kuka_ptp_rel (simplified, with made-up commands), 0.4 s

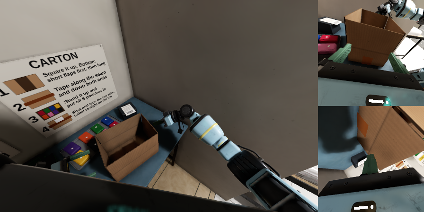R joints 56 7 -51 66 87 -62 -30, 500 95 144, -4 83 -55, -87 24 42, 0. L joints 41 97 -104 121 -129 -46 -6, 235 350 141, 70 -67 -23, -69 -72 0, 110. Torso joints 517. Base. Head 9 41. Camera 95 12 649, 74 11 -66, 15 -99 0

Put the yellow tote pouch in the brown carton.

R: PTP_REL {A1 2.17, A2 -2.10, A3 0.55, A4 -5.98, A5 3.74, A6 -5.39, A7 -5.56}
R: GRIP(0.1)
L: PTP_REL {A1 0.19, A2 -2.58, A3 -2.11, A4 -4.86, A5 31.38, A6 -2.08, A7 -12.83}
L: GRIP(71.0)
